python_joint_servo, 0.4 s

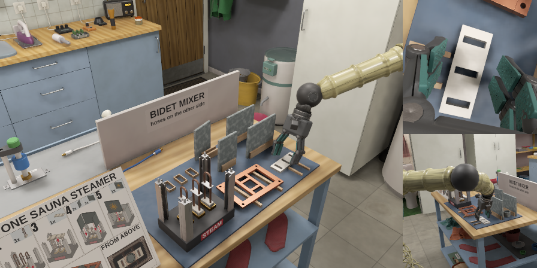R joints 109 68 52 117 108 50 -47, 631 -288 44, 5 44 -90, 99 -12 -1, 67. Torso joints 520. Camera 221 668 788, 54 -64 -54, -77 -64 -2
arm.servo_j([1.909, 1.181, 0.910, 2.039, 1.880, 0.866, -0.812])
arm.gripper.move(0.067)
torso.move(0.520)

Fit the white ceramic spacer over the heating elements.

arm.servo_j([1.899, 1.178, 0.901, 2.039, 1.865, 0.847, -0.806])
